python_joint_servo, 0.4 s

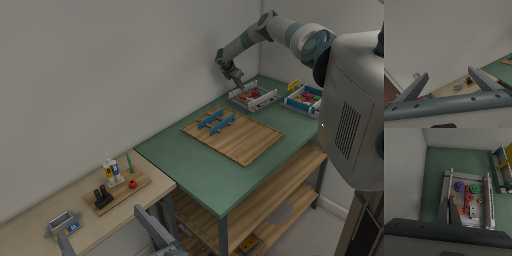R joints 34 86 -82 54 87 -63 -57, 179 -942 66, -43 -27 -87, -53 85 0, 5. L joints 29 36 2 114 -90 62 -44, 651 224 469, 57 -82 -7, -79 -53 -30, 128. Torso joints 882. Base. Camera 473 556 901, 1 -81 -59, -99 6 -9
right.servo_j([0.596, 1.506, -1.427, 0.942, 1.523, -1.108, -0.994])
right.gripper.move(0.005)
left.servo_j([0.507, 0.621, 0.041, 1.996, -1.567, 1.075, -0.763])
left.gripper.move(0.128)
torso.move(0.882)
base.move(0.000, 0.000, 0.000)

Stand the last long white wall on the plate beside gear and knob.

right.servo_j([0.575, 1.489, -1.437, 0.910, 1.538, -1.085, -1.006])
right.gripper.move(0.000)
